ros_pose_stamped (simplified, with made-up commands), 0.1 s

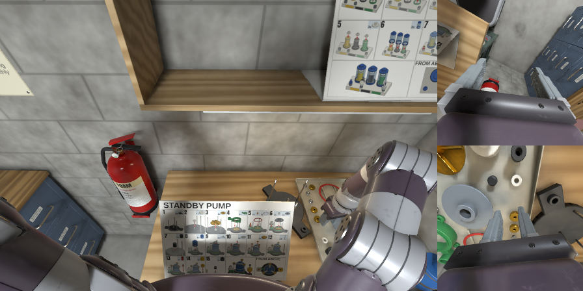R 372 -424 63, 1 0 -100, -19 98 0, 33. L 136 386 216, 0 -1 -100, -30 95 -1, 94. Base. Camera 23 1 803, 72 1 -69, 1 -100 0
right_pose: {position: {x: 0.3725, y: -0.4240, z: 0.0626}, orientation: {x: -0.095, y: 0.995, z: -0.001, w: 0.007}}
right_gripper: {position: 0.0329}
left_pose: {position: {x: 0.1361, y: 0.3865, z: 0.2157}, orientation: {x: 0.151, y: -0.989, z: 0.003, w: 0.001}}
left_gripper: {position: 0.0940}
base: {forward: 0.0000, left: 0.0000, turn_left: 0.000}

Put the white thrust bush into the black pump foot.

right_pose: {position: {x: 0.3299, y: -0.4159, z: 0.0539}, orientation: {x: -0.085, y: 0.996, z: -0.001, w: 0.003}}
left_pose: {position: {x: 0.1359, y: 0.3864, z: 0.2158}, orientation: {x: 0.151, y: -0.989, z: 0.003, w: 0.001}}
